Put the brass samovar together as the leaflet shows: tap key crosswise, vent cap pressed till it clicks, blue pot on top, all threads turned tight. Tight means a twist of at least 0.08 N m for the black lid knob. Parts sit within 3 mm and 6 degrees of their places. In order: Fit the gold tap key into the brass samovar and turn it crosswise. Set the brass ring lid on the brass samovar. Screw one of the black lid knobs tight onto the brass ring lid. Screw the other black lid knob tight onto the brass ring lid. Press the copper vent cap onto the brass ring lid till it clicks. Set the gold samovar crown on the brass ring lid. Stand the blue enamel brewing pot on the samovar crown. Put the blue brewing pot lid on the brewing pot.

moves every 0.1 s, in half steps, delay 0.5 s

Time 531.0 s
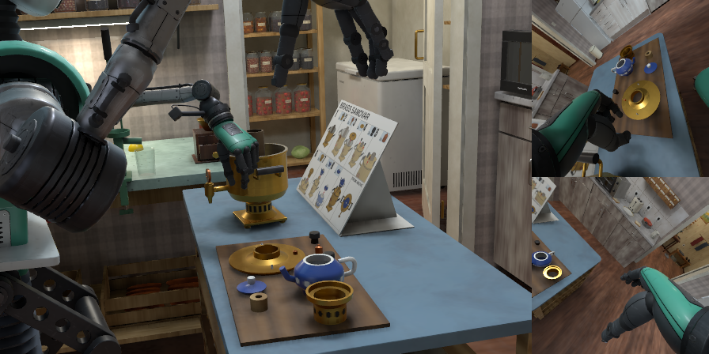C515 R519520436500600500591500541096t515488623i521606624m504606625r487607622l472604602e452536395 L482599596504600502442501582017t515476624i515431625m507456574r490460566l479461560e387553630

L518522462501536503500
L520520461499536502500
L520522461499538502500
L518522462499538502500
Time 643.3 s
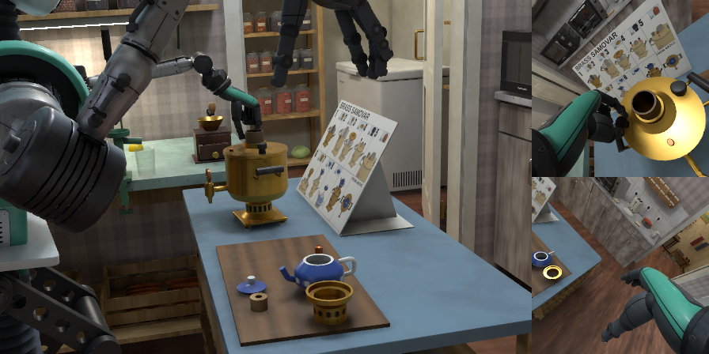C515 R519520436500600500591500541096t515488623i521606624m504606625r487607622l472604602e452536395 L487583662500600500405500470000t502463625i528440625m507456570r490458562l479459556e382542633

Lt516507500i485494500
Lt512502499i490499500
Lt506496499i496505499
Lt502489498i500511498
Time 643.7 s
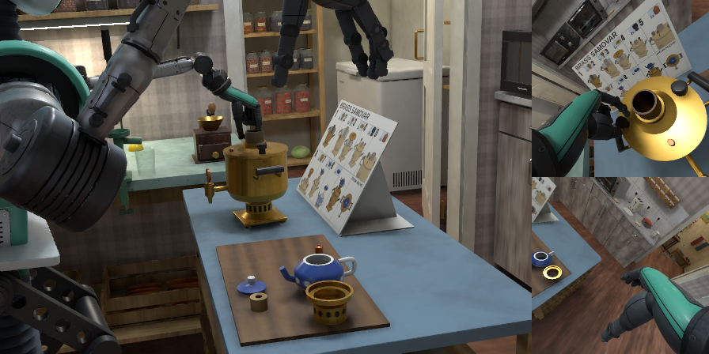C515 R519520436500600500591500541096t515488623i521606624m504606625r487607622l472604602e452536395 L487584662500600500405500470005t499465625i531436625m507456570r490458562l479459556e382542633

Lt500488498i501513498
Lt497490498
Li502511498
Lt496490497i503511497
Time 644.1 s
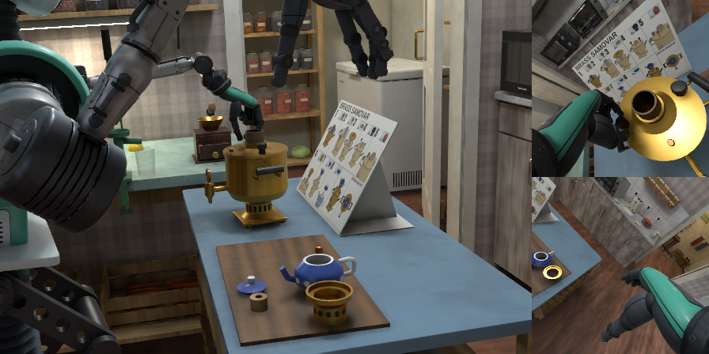C515 R519520436500600500591500541096t515488623i521606624m504606625r487607622l472604602e452536395 L487584662500600500405500470014t516472624i515430626m507456570r490458562l479459556e382542633

Lt496489497i505511497
Lt495488498i505512497
Lt496487498i505512497
Lt497486498i503513497
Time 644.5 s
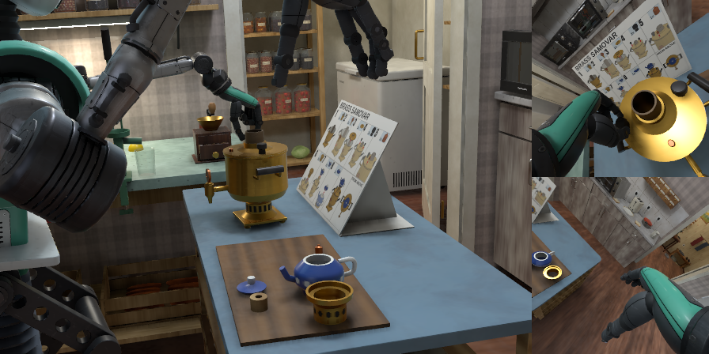C515 R519520436500600500591500541096t515488623i521606624m504606625r487607622l472604602e452536395 L487583662500600500405500470008t516467624i515434626m507456570r490458562l479459556e382542633

Lt499486498i502513497
hold
Lt496499500i503500500
Lt495502500i504497500
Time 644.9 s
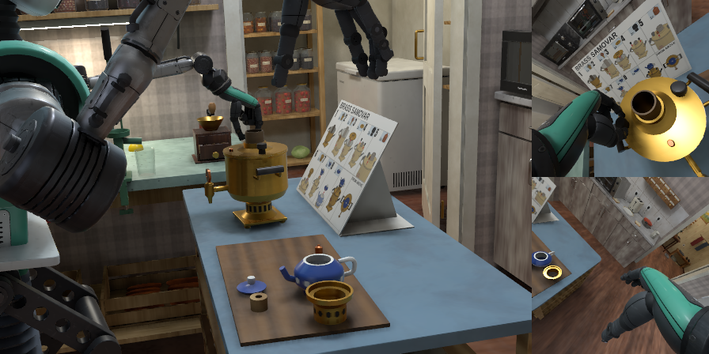C515 R519520436500600500591500541096t515488623i521606624m504606625r487607622l472604602e452536395 L487583662500600500405500470006t510467625i521436626m507456570r490458562l479459556e382542633

Lt496504500i503496500
Lt502506500i498494500
Lt510508500i491492500
Lt516507500i486493500
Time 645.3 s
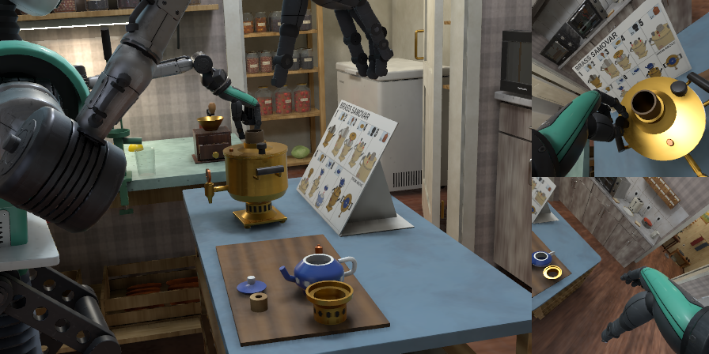C515 R519520436500600500591500541096t515488623i521606624m504606625r487607622l472604602e452536395 L487583662500600500405500470000t502462625i527440625m507456570r490458562l479459556e382542633

Lt514504499i488497500
Lt508498499i493503500
Lt503492498i498509499
Lt501488498i501513498
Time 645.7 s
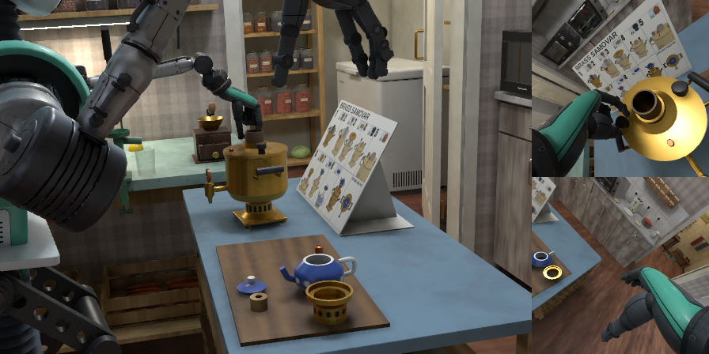C515 R519520436500600500591500541096t515488623i521606624m504606625r487607622l472604602e452536395 L487584662500600500405500470006t501467625i529435625m507456570r490458562l479459556e382542633

Lt498490498i502512497
hold
Lt497491498i503511497
Lt496490497i504511497
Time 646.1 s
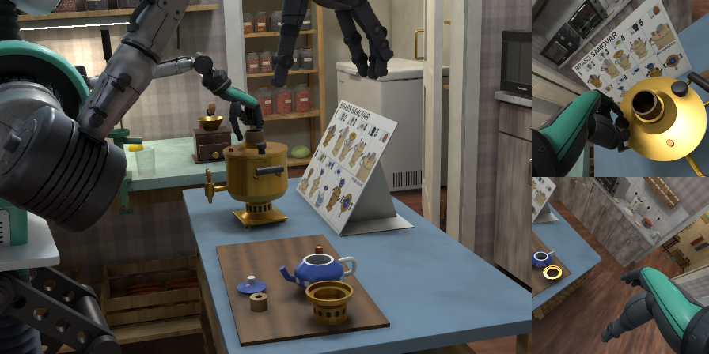C515 R519520436500600500591500541096t515488623i521606624m504606625r487607622l472604602e452536395 L487584662500600500405500470012t516470624i515431626m507456570r490458562l479459556e382542633

Lt495489498i505512497
Lt495488498i505512497
Lt496487498i504513497
Lt498487498i502513497
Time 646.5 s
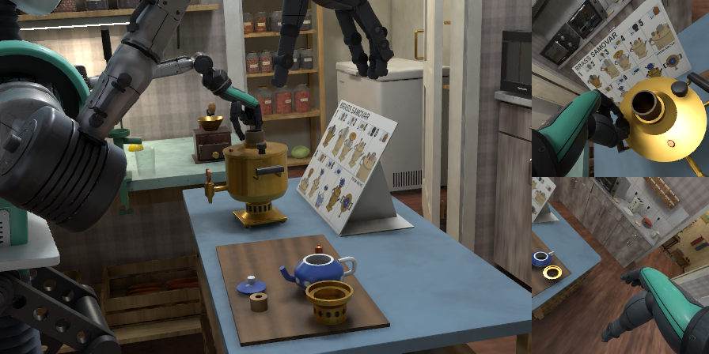C515 R519520436500600500591500541096t515488623i521606624m504606625r487607622l472604602e452536395 L487584662500600500405500470008t515467624i515434625m507456570r490458562l479459556e382542633

Lt500487498
Lt496498500i503501500
Lt495501500i504498500
Lt495502500i505497500
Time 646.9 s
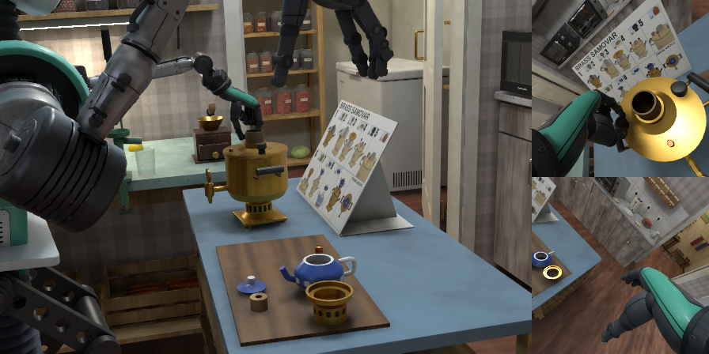C515 R519520436500600500591500541096t515488623i521606624m504606625r487607622l472604602e452536395 L487583662500600500405500470005t508466625i523436626m507456570r490458562l479459556e382542633

Lt500504500i501495500
Lt507507500i494493500
Lt514508500i487493500
Lt515506499i485495500
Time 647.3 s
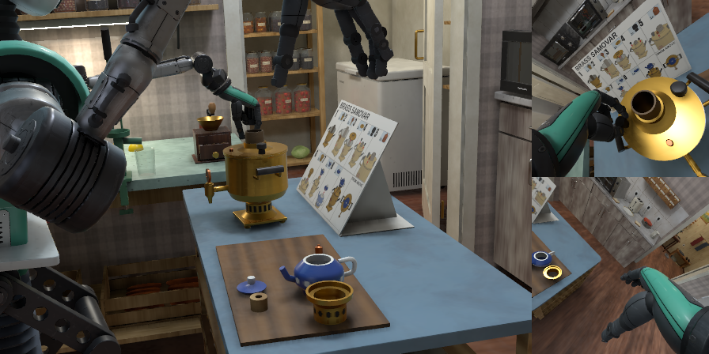C515 R519520436500600500591500541096t515488623i521606624m504606625r487607622l472604602e452536395 L487583662500600500405500470001t502463625i528439625m507456570r490458562l479459556e382542633

Lt511501499i491500500
Lt505494498i497507499
Lt501489498i501512498
Lt500488498i501513498
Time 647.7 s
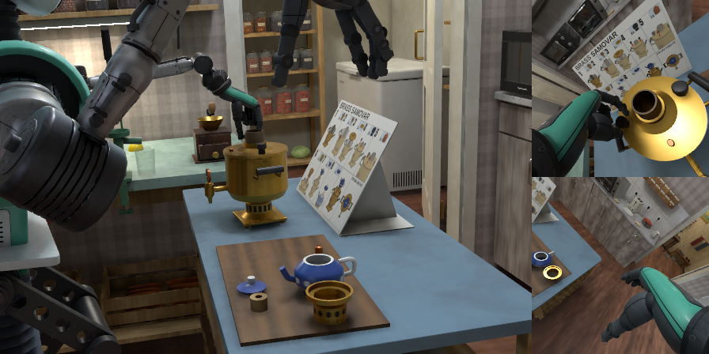C515 R519520436500600500591500541096t515488623i521606624m504606625r487607622l472604602e452536395 L487584662500600500405500470009t504468625i527433625m507456570r490458562l479459556e382542633

Lt497491499i501511498
Li502511497
Lt496490498i504511497
Lt495489497i505512497
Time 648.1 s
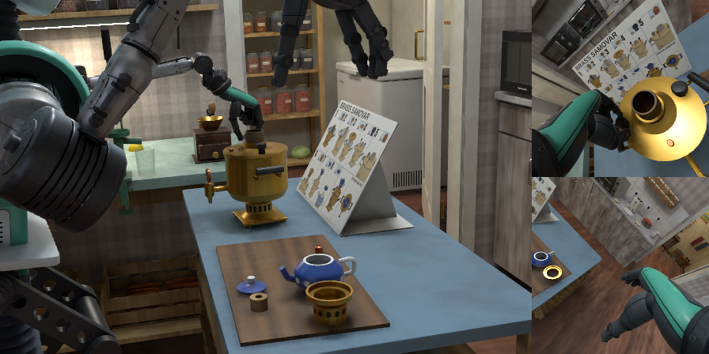C515 R519520436500600500591500541096t515488623i521606624m504606625r487607622l472604602e452536395 L487584662500600500405500470010t517469624i515432625m507456570r490458562l479459556e382542633

Lt495488497i505512497
Lt496487498i504513497
Lt497487498i503513497
Lt499487498
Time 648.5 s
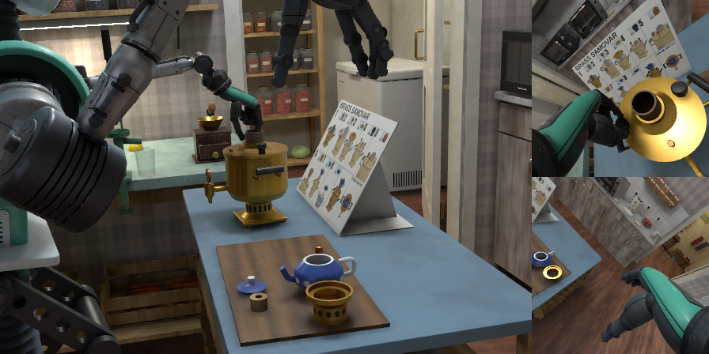C515 R519520436500600500591500541096t515488623i521606624m504606625r487607622l472604602e452536395 L487583662500600500405500470008t515467625i516434626m507456570r490458562l479459556e382542633

Lt501487498i500512497
Lt496500500i504500500
Lt495503500i505497500
Lt498505500i503495500
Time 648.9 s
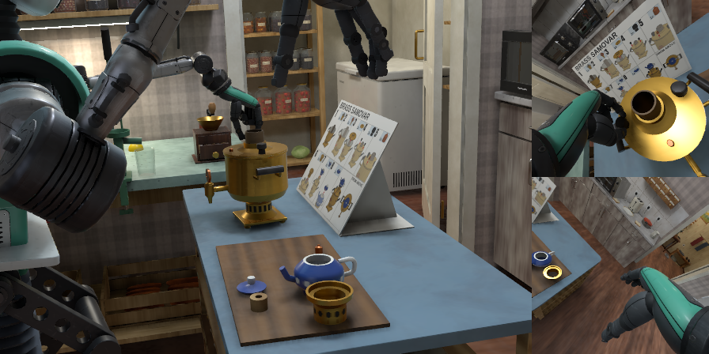C515 R519520436500600500591500541096t515488623i521606624m504606625r487607622l472604602e452536395 L487583662500600500405500470004t507465625i524437626m507456570r490458562l479459556e382542633

Lt504507500i497493500
Lt511508500i489492500
Lt515507500i485494500
Lt513503500i489498500
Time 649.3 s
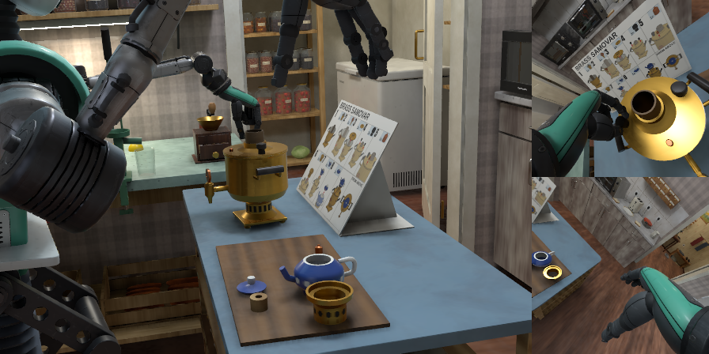C515 R519520436500600500591500541096t515488623i521606624m504606625r487607622l472604602e452536395 L487583662500600500405500470000t501462624i529440625m507456570r490458562l479459556e382542633

Lt507497499i494504499
Lt503490498i500510498
Lt501487498i501514498
Lt498490498i502512498
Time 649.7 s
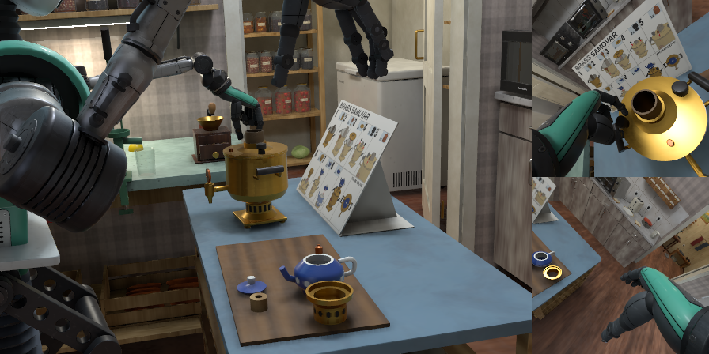C515 R519520436500600500591500541096t515488623i521606624m504606625r487607622l472604602e452536395 L487584662500600500405500470012t507470625i523431626m507456570r490458562l479459556e382542633

Lt497491498
Lt496491497i503511497
Lt496490497i504512497
Lt495489497i505512497
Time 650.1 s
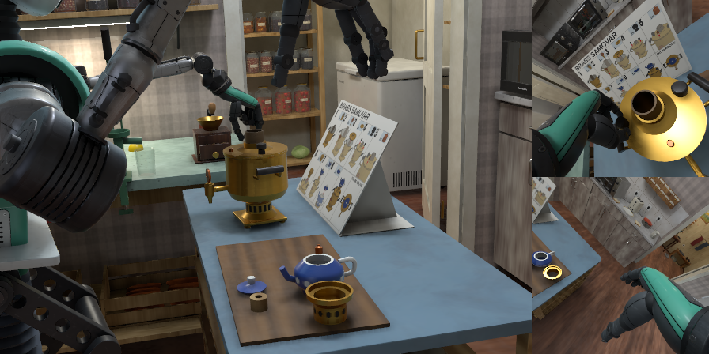C515 R519520436500600500591500541096t515488623i521606624m504606625r487607622l472604602e452536395 L487584662500600500405500470008t517468624i515433625m507456569r490458562l479459556e382542633

Lt496488498i505512497
Lt497487498i504513497
Lt498486498i502513497
Li500512497
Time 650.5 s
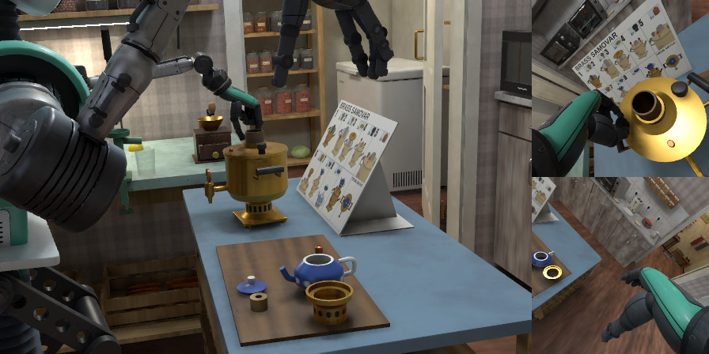C515 R519520436500600500591500541096t515488623i521606624m504606625r487607622l472604602e452536395 L487583662500600500405500470007t514467624i517434626m507456570r490458562l479459556e382542633

Lt496498500i503501500
Lt495501500i504497500
Lt496503500i504496500
Lt500505500i499494500
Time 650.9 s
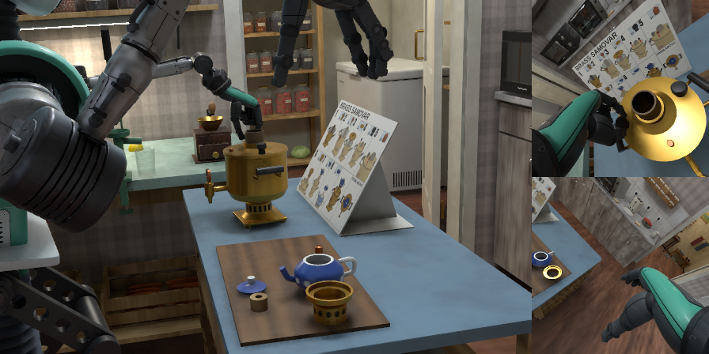C515 R519520436500600500591500541096t515488623i521606624m504606625r487607622l472604602e452536395 L487583662500600500405500470003t506465624i525438625m507456570r490458562l479459556e382542633

Lt508508500i492493500
Lt514508500i486493500
Lt515506500i487495500
Lt509500499i492501500
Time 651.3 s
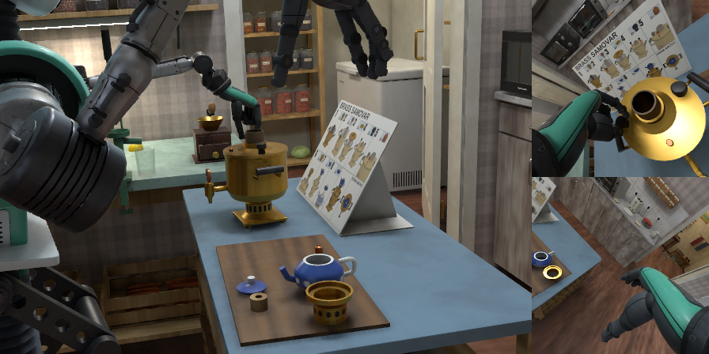C515 R519520436500600500591500541096t515488623i521606624m504606625r487607622l472604602e452536395 L487583662500600500405500470001t500464625i530439625m507456570r490458562l479459556e382542633

Lt504492498i498508499
Lt501487498i501513498
Lt499489498i502513498
Lt498491498
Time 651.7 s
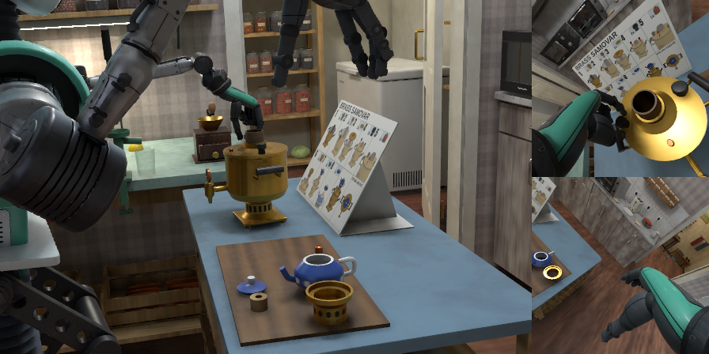C515 R519520436500600500591500541096t515488623i521606624m504606625r487607622l472604602e452536395 L487584662500600500405500470013t510471625i520430625m507456570r490458562l479459556e382542633

Lt497491497i503511497
Lt496490498i503511497
Lt495489498i504512497
Lt496488498i505512497
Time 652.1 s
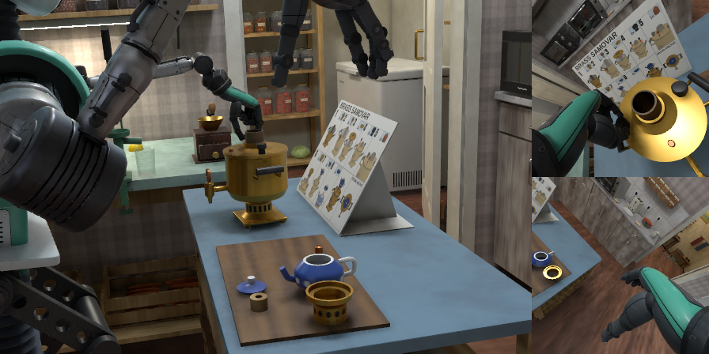C515 R519520436500600500591500541096t515488623i521606624m504606625r487607622l472604602e452536395 L487584662500600500405500470008t516467624i515433625m507456570r490458562l479459556e382542633

Lt497487498i505513497
Lt498487498i503513497
Lt500487498i501512497
Lt496498500i502502500
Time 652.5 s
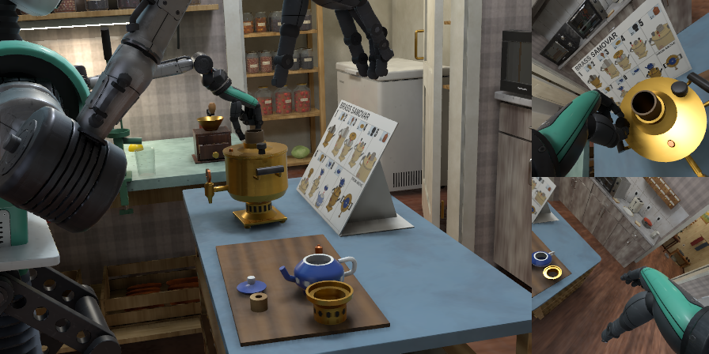C515 R519520436500600500591500541096t515488623i521606624m504606625r487607622l472604602e452536395 L487583662500600500405500470007t512467624i518434626m507456570r490458562l479459556e382542633

Lt496501500i503499500
Lt495503500i504497500
Lt499504500i502496500
Lt506507500i496493500
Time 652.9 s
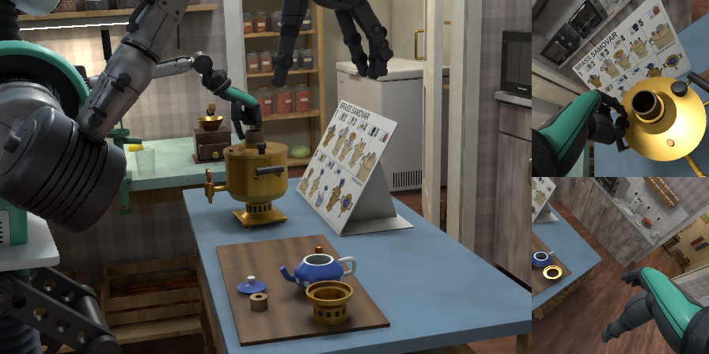C515 R519520436500600500591500541096t515488623i521606624m504606625r487607622l472604602e452536395 L487583662500600500405500470001t504463625i526439626m507456570r490458562l479459556e382542633

Lt513508500i488492500
Lt516507500i485494500
Lt511502499i489499499
Lt506495499i496506499
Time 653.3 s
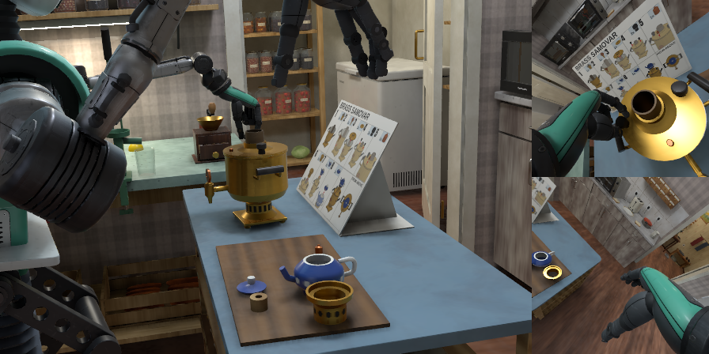C515 R519520436500600500591500541096t515488623i521606624m504606625r487607622l472604602e452536395 L487584662500600500405500470003t498465625i530438625m507456570r490458562l479459556e382542633

Lt502489498i500511499
Lt501487498i502513498
Lt498491498
Lt497491497i502511497
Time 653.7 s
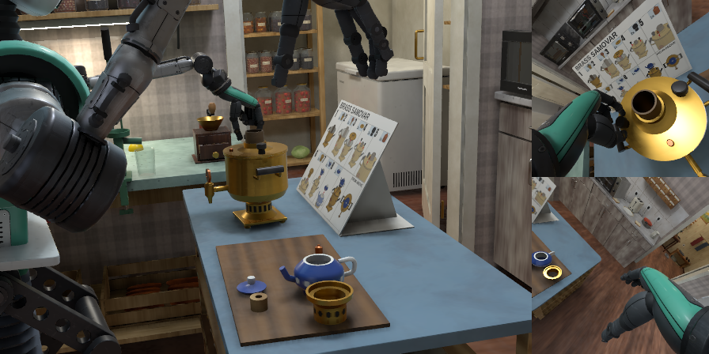C515 R519520436500600500591500541096t515488623i521606624m504606625r487607622l472604602e452536395 L487584662500600500405500470015t513472625i517429626m507456570r490458562l479459556e382542633

Lt496491497i503511497
Lt495490498i504512497
Lt495489498i505512497
Lt496487498i505512497
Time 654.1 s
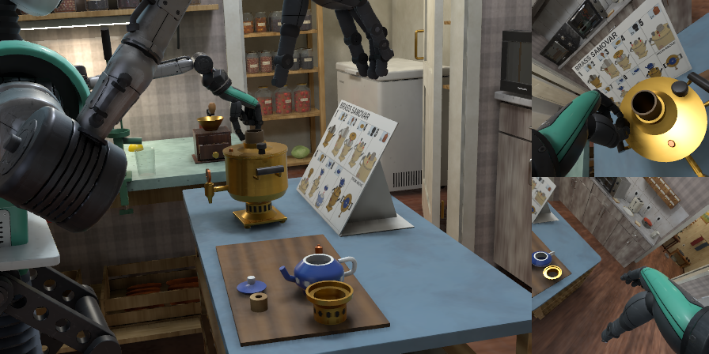C515 R519520436500600500591500541096t515488623i521606624m504606625r487607622l472604602e452536395 L487583662500600500405500470008t517467624i515433626m507456570r490458562l479459556e382542633

Lt497486498i504513497
hold
Lt501487498i500512497
Lt496499500i503500500
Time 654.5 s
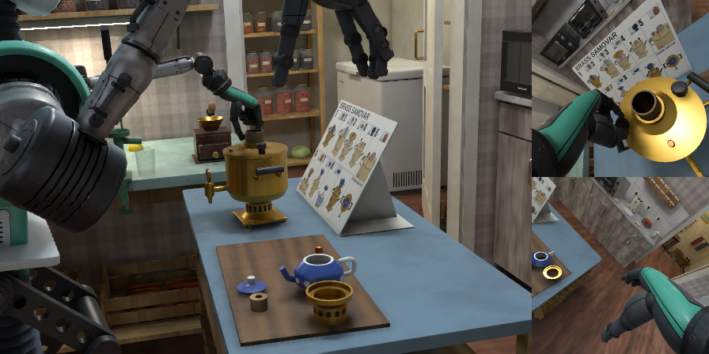C515 R519520436500600500591500541096t515488623i521606624m504606625r487607622l472604602e452536395 L487583662500600500405500470007t511467625i520435626m507456570r490458562l479459556e382542633

Lt495502500i505497500
Lt496503500i503496500
Lt502506500i498494500
Lt510508500i491492500
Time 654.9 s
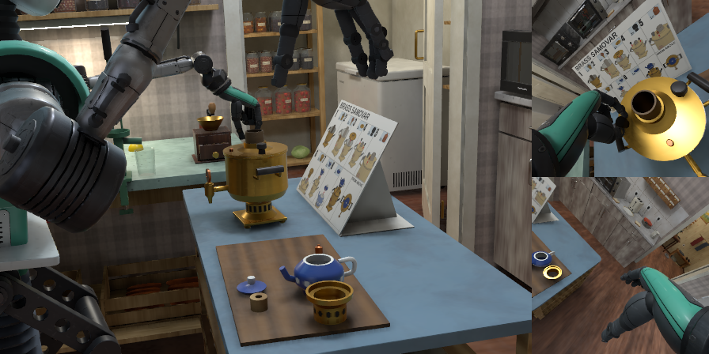C515 R519520436500600500591500541096t515488623i521606624m504606625r487607622l472604602e452536395 L487583662500600500405500470001t504463625i526439625m507456570r490458562l479459556e382542633

Lt515508499i486493500
Lt514504499i488497500
Lt508498499i493503500
Lt503492499i498509499
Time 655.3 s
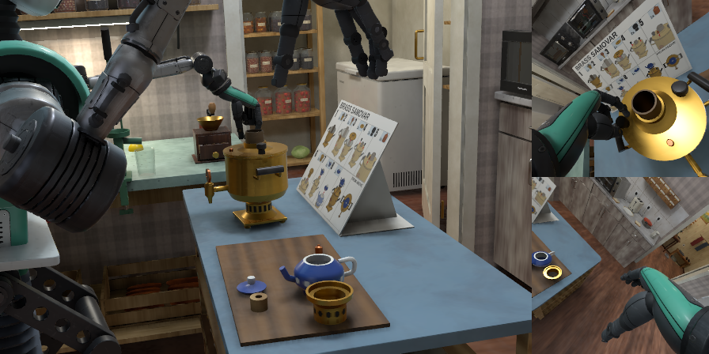C515 R519520436500600500591500541096t515488623i521606624m504606625r487607622l472604602e452536395 L487584662500600500405500470003t499465625i531437625m507456570r490458562l479459556e382542633

Lt501488498i501513498
Lt498490498i502512498
Lt497491498
Lt496491498i502511497
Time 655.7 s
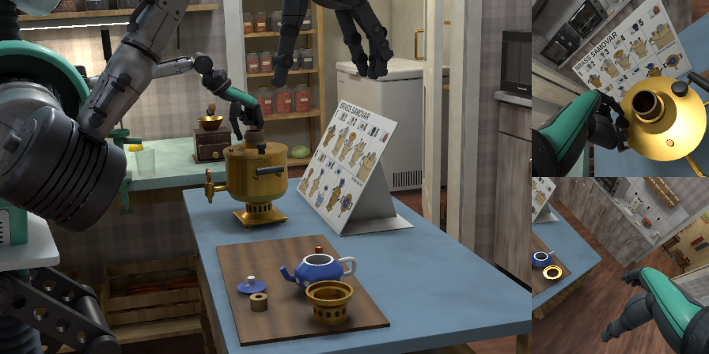C515 R519520436500600500591500541096t515488623i521606624m504606625r487607622l472604602e452536395 L487584662500600500405500470014t515472624i516430625m507456570r490458562l479459556e382542633

Lt496490498i504511497
Lt496489498i505512497
Lt496488498i505512497
Lt496487498i503513497
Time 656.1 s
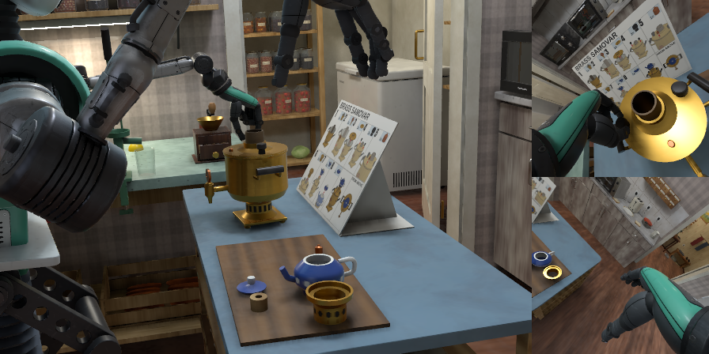C515 R519520436500600500591500541096t515488623i521606624m504606625r487607622l472604602e452536395 L487583662500600500405500470007t516467624i516434626m507456570r490458562l479459556e382542633

Lt498487498i502513497
Lt500487498
Lt496498500i503502500
Lt495501500i504498500
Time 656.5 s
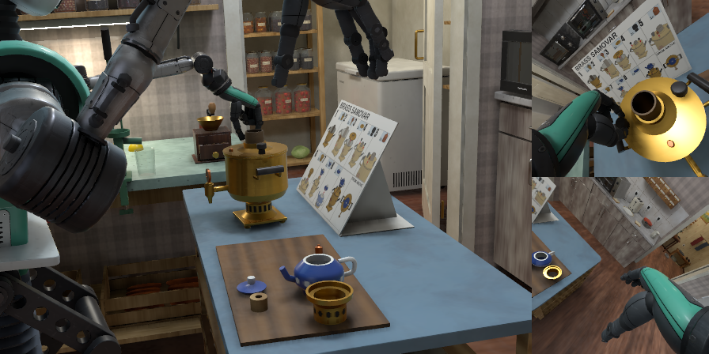C515 R519520436500600500591500541096t515488623i521606624m504606625r487607622l472604602e452536395 L487583662500600500405500470006t511467625i521435626m507456570r490458562l479459556e382542633

Lt495503500i504497500
Lt500505500i501495500
Lt507507500i494493500
Lt514508500i487493500
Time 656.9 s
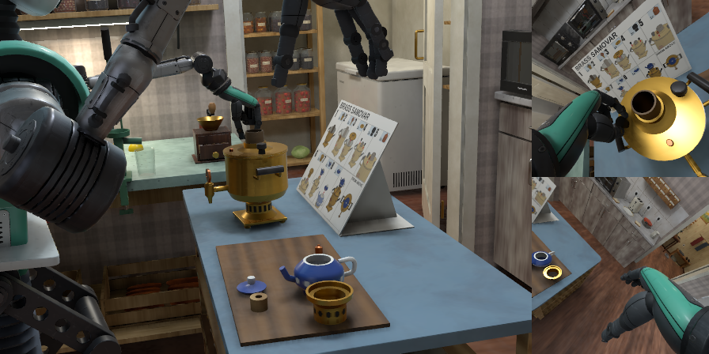C515 R519520436500600500591500541096t515488623i521606624m504606625r487607622l472604602e452536395 L487583662500600500405500470000t503462625i527440625m507456570r490458562l479459556e382542633

Lt515506500i486495500
Lt511501499i491500499
Lt505494498i497506499
Lt501489497i500512498
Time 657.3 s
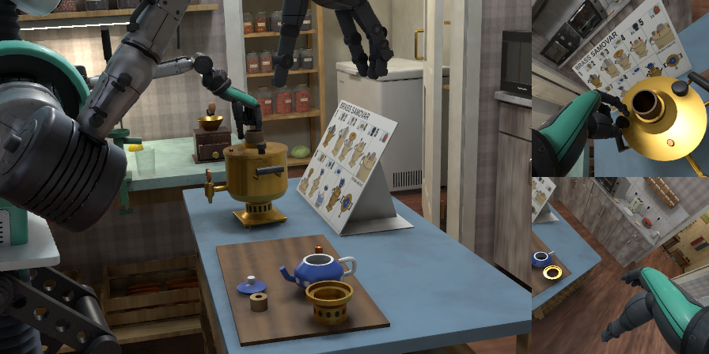C515 R519520436500600500591500541096t515488623i521606624m504606625r487607622l472604602e452536395 L487584662500600500405500470007t501467625i529434626m507456570r490458562l479459556e382542633

Lt500488498i501513498
Lt498491498
Lt497491498i502511497
Li503511497
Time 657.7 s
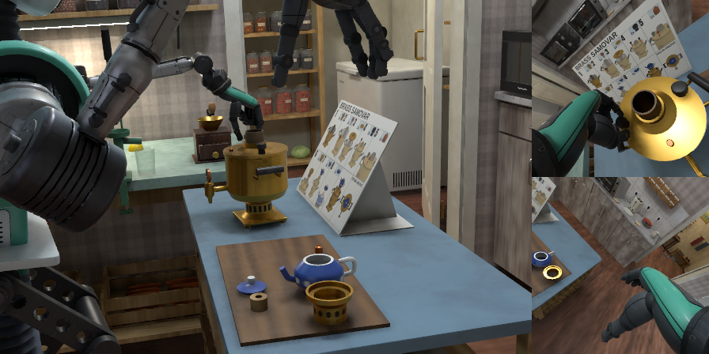C515 R519520436500600500591500541096t515488623i521606624m504606625r487607622l472604602e452536395 L487584662500600500405500470013t516471625i515430625m507456570r490458562l479459556e382542633

Lt497491498i504511497
Lt497490497i504511497
Lt496489497i503511497
Li502511497
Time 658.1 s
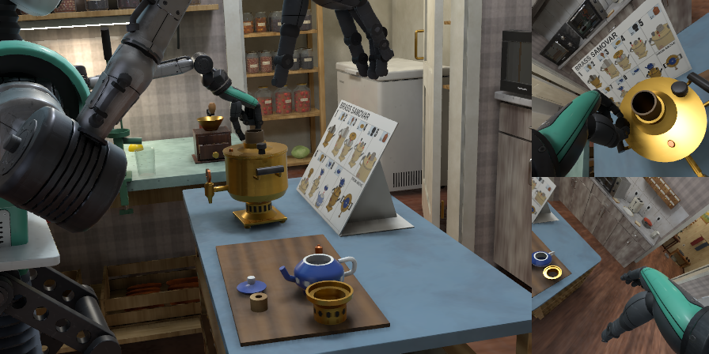C515 R519520436500600500591500541096t515488623i521606624m504606625r487607622l472604602e452536395 L487583662500600500405500470007t516467624i515434625m507456569r490458562l479459556e382542633

Lt498489498i502511497
Li501511497
Lt497502500i502499500
Lt497505500i503496500
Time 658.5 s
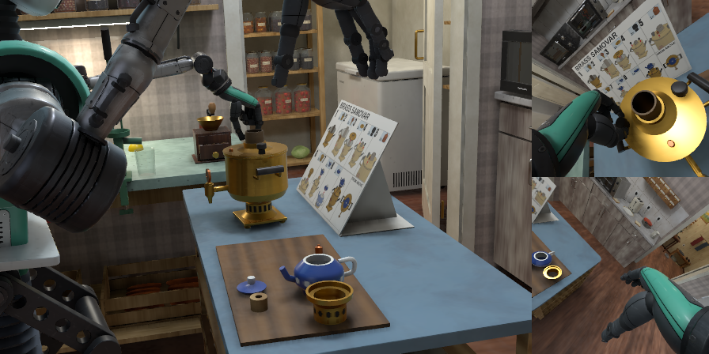C515 R519520436500600500591500541096t515488623i521606624m504606625r487607622l472604602e452536395 L487583662500600500405500470007t512467624i519434625m507456570r490458562l479459556e382542633

Lt498505500i501495500
Lt502505500i497496500
Lt507504500i492497500
Lt510503500i491498500
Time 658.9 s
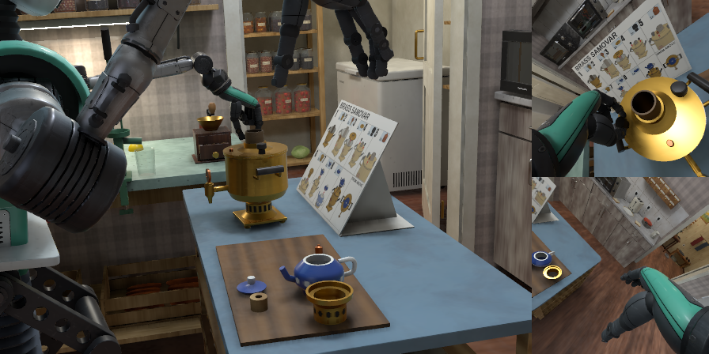C515 R519520436500600500591500541096t515488623i521606624m504606625r487607622l472604602e452536395 L487583662500600500405500470005t508465624i523436625m507456570r490458562l479459556e382542633

Lt508500500i494500500
Lt505495499i498505499
Lt502489498i501510498
Lt500487498i501513498
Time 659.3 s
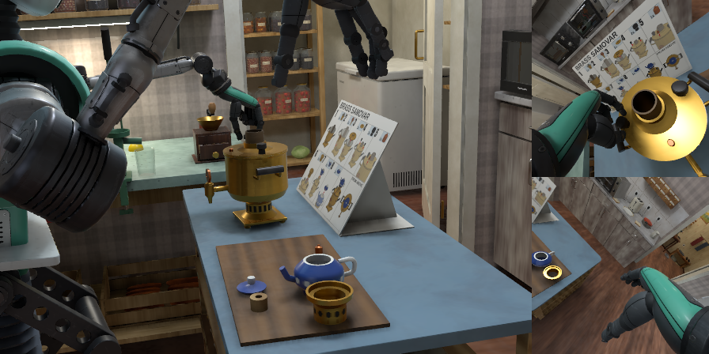C515 R519520436500600500591500541096t515488623i521606624m504606625r487607622l472604602e452536395 L487584662500600500405500470013t507471624i522431625m507456570r490458562l479459556e382542633

Lt497490498i501511498
hold
hold
hold
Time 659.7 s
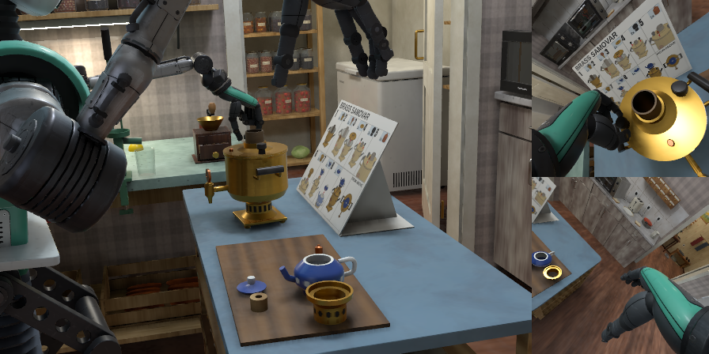C515 R519520436500600500591500541096t515488623i521606624m504606625r487607622l472604602e452536395 L487584662500600500405500470012t517470624i515431625m507456570r490458562l479459556e382542633

Li502511498
Lt498491498
Li503511497
hold
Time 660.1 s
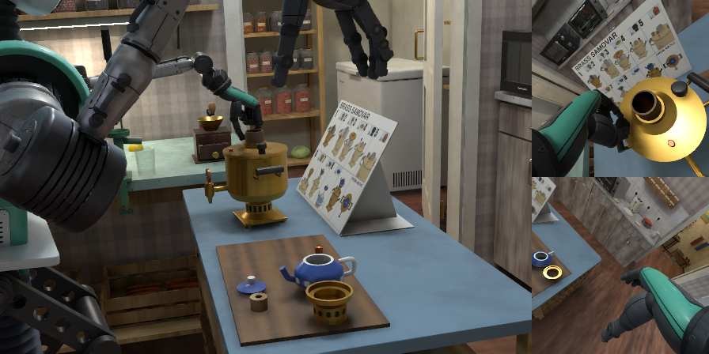C515 R519520436500600500591500541096t515488623i521606624m504606625r487607622l472604602e452536395 L487583662500600500405500470008t515467624i515434625m507456570r490458562l479459556e382542633

hold
Lt501492498i500508498
Lt500498499i500502499
Lt499504500i500496500
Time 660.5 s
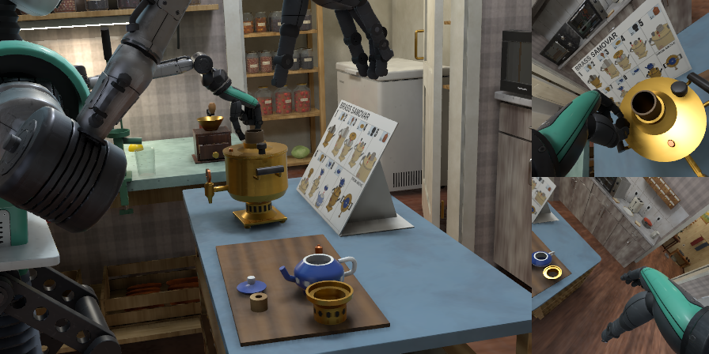C515 R519520436500600500591500541096t515488623i521606624m504606625r487607622l472604602e452536395 L487583662500600500405500470008t514468624i516434626m507456570r490458562l479459556e382542633

Lt499505500i500495500
Lt500504500
Lt501503500i499498500
Lt502501500i498500500
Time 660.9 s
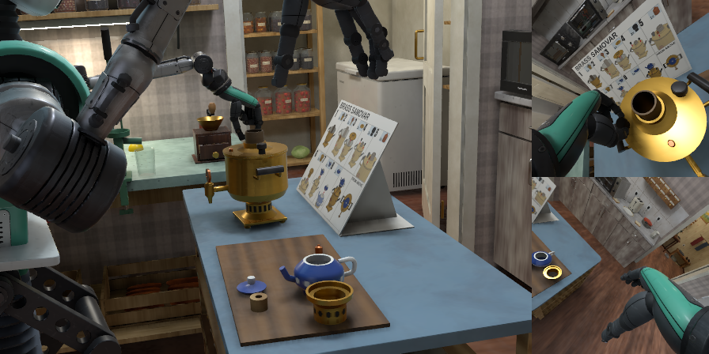C515 R519520436500600500591500541096t515488623i521606624m504606625r487607622l472604602e452536395 L487583662500600500405500470008t514468624i517434625m507456570r490458562l479459556e382542633

Lt500501500i500501500
Lt500501500i500501500m500500501r500500501
Lt501502500i499502500m500501504r500502504l500500502
Lm500501505
